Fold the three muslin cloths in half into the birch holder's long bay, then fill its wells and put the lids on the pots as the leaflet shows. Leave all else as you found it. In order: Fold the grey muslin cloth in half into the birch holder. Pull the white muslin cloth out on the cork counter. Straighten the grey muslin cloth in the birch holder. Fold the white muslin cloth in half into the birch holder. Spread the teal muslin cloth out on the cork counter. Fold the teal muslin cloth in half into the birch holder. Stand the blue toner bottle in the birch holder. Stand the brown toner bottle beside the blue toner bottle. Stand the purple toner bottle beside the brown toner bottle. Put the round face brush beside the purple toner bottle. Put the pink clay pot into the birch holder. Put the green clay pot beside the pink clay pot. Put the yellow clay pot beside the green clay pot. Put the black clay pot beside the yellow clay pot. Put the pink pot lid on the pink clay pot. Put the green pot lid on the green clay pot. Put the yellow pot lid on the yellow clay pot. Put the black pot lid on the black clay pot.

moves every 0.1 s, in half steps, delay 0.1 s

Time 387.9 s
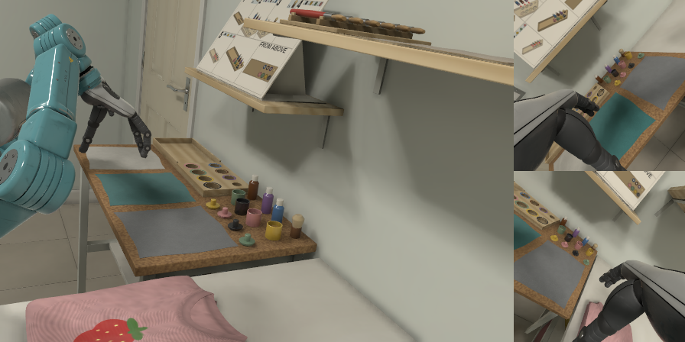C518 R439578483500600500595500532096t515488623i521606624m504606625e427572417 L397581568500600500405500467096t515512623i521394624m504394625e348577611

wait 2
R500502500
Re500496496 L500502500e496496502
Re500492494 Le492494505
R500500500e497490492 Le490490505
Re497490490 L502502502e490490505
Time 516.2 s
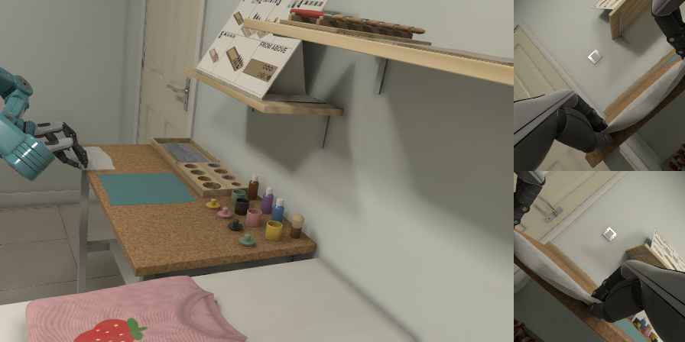C518 R376638617562571534562429534000t515536625i522549625m504548626e372608532 L353639658562571534438571466000t515464625i521450625m504449626e282605700

Rt502521493
hold
hold
hold
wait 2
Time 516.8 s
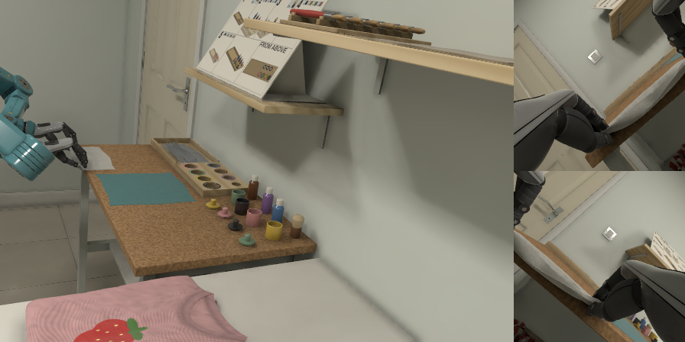C518 R376638616562570534562429534000t515537626i519550625m505548626e372608532 L353639658562571534438571466000t515464625i521450625m504449626e282605700

R500494502498500502500 L502494500498500500500e504490504
R502488502 L502486502498500502500e506486506
R502480502498500504500e510484503 L504480502498500504500
R504474502496500506500 L506474504496500506500
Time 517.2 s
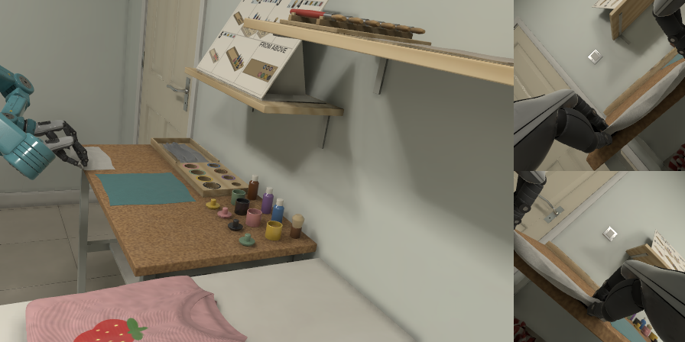C518 R377636617561572534563431535000t514537626i519550625m505548626e373606533 L353636659561572534437569465000t515464625i521450625m504450626e283603701

R506464504495500508500 L506466504495500508500
R508460505495500508500 L508460505495500508500
R513460507497500508500 L515458507497500508500
R517462509496500506500 L519462509497500508500
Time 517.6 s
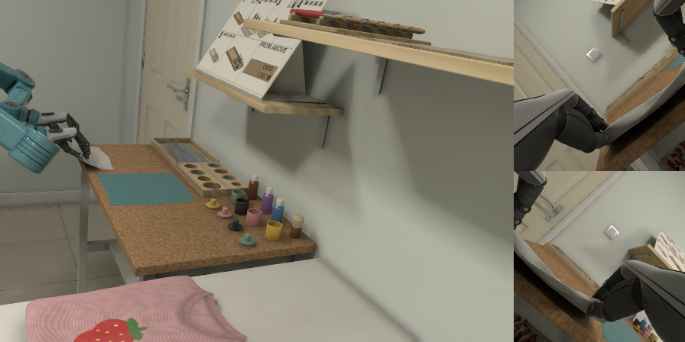C518 R378629618556577531567436537000t514537626i519550625m505548626e376602533 L355629660556577531433564463000t515464625i521450625m504450626e284598703

R521462510496500506500e516470505 L521462510496500506500e511468511
R523464512496500506500 L521464512496500506500
R523464512496500506500 L521464512496500506500
R521464512496500506500 L523464512496500506500
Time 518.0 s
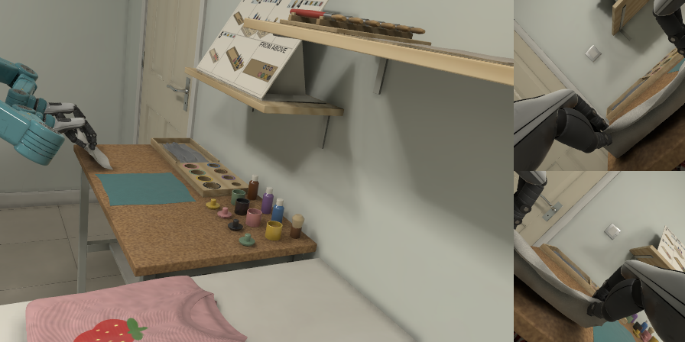C518 R382622620553580529570440539000t514537626i519550625m505548626e378598534 L359622662553580529430560461000t515464625i521450625m504450626e286593705

R521464512496500506500 L523464514496500506500
R523466514496498506500 L523466514496500506500
R523466514496500506500 L523466512496500506500
R523466512496500506500e513470507 L523464510496502506500e508468505
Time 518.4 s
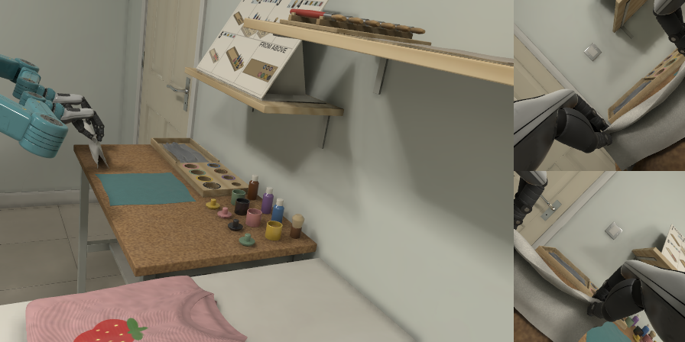C518 R387615622549583527572444540000t514537626i519550625m505548626e380593535 L363615665549583527428556459000t515464625i521450625m504450626e287588706

R523464512496500506500 L523464512496502506500e508466505
R525464512496500506500 L523464514496500506500
R523464512496500506500 L523464512496500506500
R521466512498500506500 L523466512496500506500
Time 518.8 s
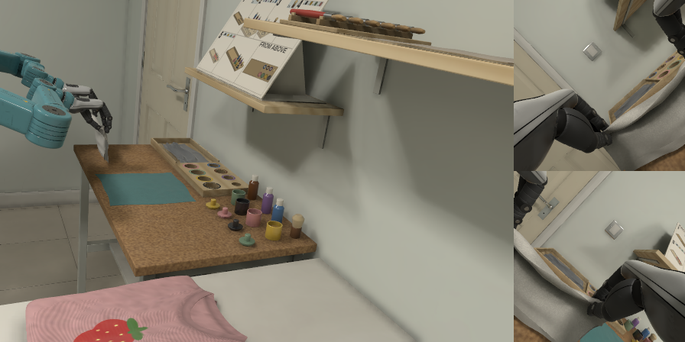C518 R392607625545586524575449542000t514537626i519550625m505548626e383587536 L368607667545586524425551458000t515464625i521450625m504450626e288582707

R521470510498500506500 L521470510
R517476509 L517476509498500504500
R513480507498500502500 L513482507
R508486505498500502500 L508486505498500502500
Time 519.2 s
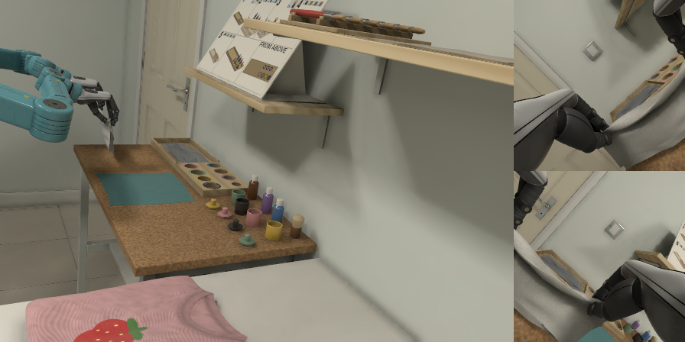C518 R395602627542588523577452542000t515537626i519550625m505548626e384583538 L372601669542588523423548458000t515464625i521450625m504450626e290578707

R504494502
R502498500
L500500500
hold
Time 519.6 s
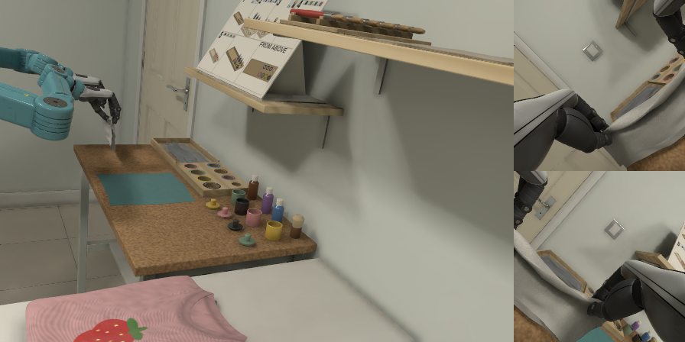C518 R396600627541588523577453543000t514537626i519550625m505548626e384582538 L373600670541588522423547457000t515464625i521450625m504450626e290577707

hold
hold
hold
hold
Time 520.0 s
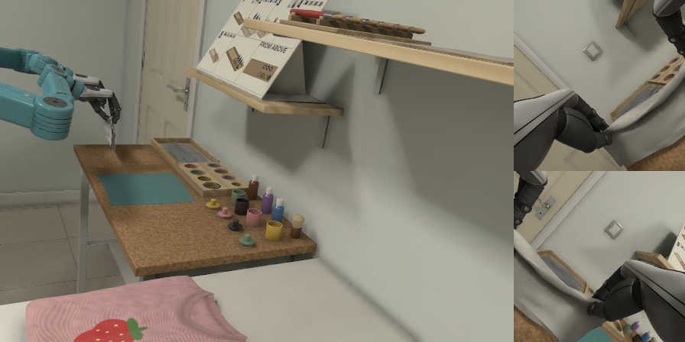C518 R396600627541588523577453543000t514537626i519550625m505548626e384582538 L373600670542588522423547457000t515464625i521450625m504450626e290577707

hold
hold
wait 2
B504499500
B514498500
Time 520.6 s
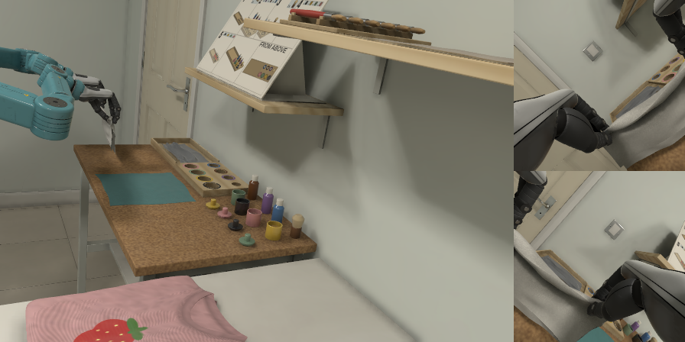C518 R396600627541588523577453543000t514537626i519550625m505548626e384582538 L373600670542588522423547457000t515464625i521450625m504450626e291577707

B528496501
B541494501
B550493501
B556492502
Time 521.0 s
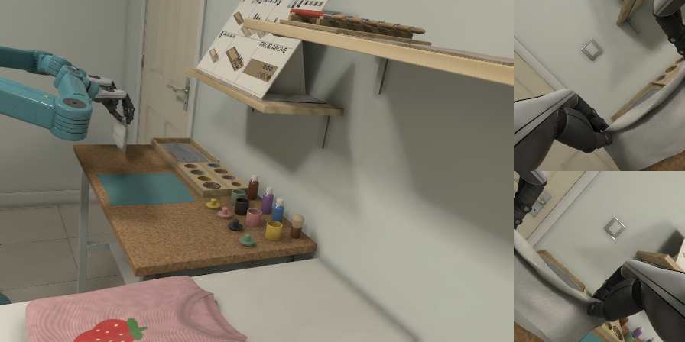C518 R409600633541588523577453543000t514537626i519550625m505548626e394582542 L386600675542588522423547457000t515464625i521450625m504450626e300577711

B558492502
B555492501
B548493501
B538495501
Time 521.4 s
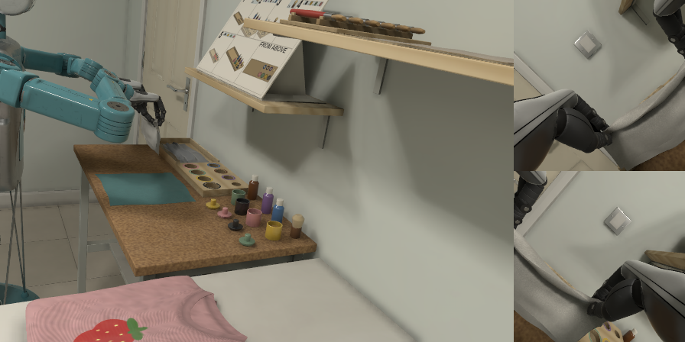C518 R433601642541588523577453543000t514537626i519550625m505548626e418582552 L409600684541588522423547457000t515464625i521450625m504450626e323577720

B525497501
B511498500
hold
hold
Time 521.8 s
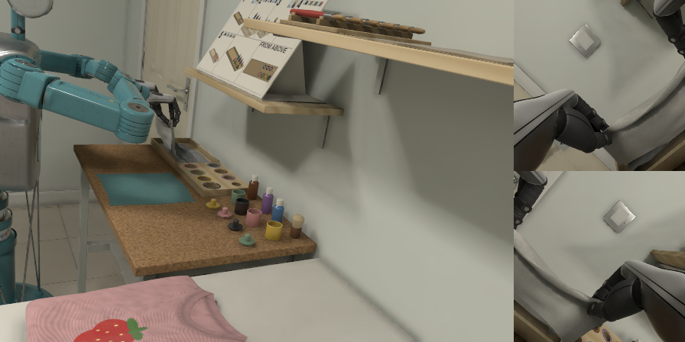C518 R441600646541588523577453543000t514537626i519550625m505548626e430582556 L418600688541588523423547457000t515464625i521450625m504450626e334577725

hold
hold
hold
hold
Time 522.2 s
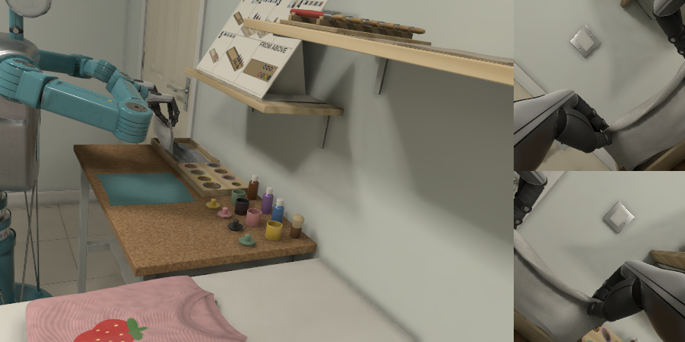C518 R441600646541588523577453543000t514537626i519550625m505548626e429582556 L417600688541588523423547457000t515464625i521450625m504450626e334577725

hold
R506500506 L506500506
R513502509 L513502509
R521502514 L521502514
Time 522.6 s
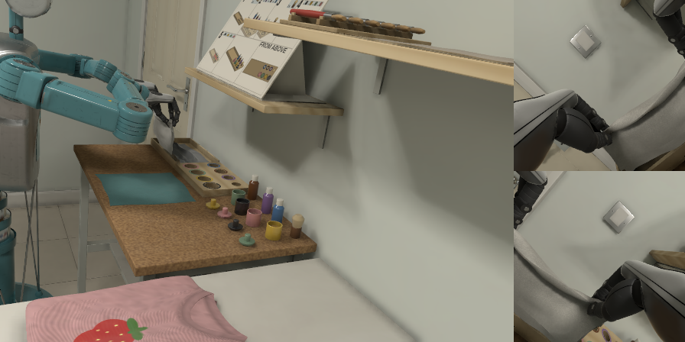C518 R442600646541588523577453543000t514537626i519550625m505548626e429582556 L418600688541588523423547457000t515464625i521450625m504450626e334577725

R528502520 L528502520
R534502526 L534502526
R540502529 L540504531
R544502531 L543504533
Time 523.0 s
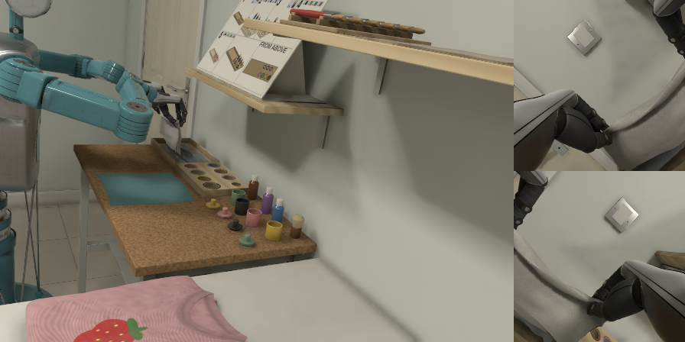C518 R448601651541588523577453543000t515537626i519550625m505548626e429582559 L424601693541588523423547457000t515464625i521450625m504450626e335577724

R544502531e500492520 L544502531e508492497
R544504531e500492520 L544502531
R542502531e500494522 L542502531
R542504531e498498524 L543504533
